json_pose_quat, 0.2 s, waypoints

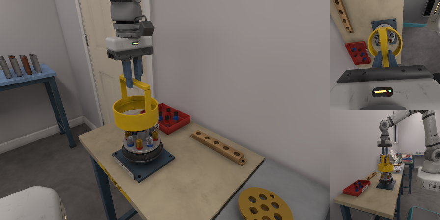R 417 268 1069, 0 1 -100, -99 -15 0, 17. Base. Camera 227 -193 1243, 47 74 -47, 84 -54 -1
{"arm": {"position": [0.417, 0.268, 1.069], "rotation": [0.003, -0.757, 0.653, 0.001], "gripper": 0.017}, "base": [0.000, 0.000, 0.000]}

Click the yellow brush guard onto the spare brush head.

{"arm": {"position": [0.420, 0.256, 1.029], "rotation": [0.002, -0.763, 0.647, 0.000], "gripper": 0.010}}
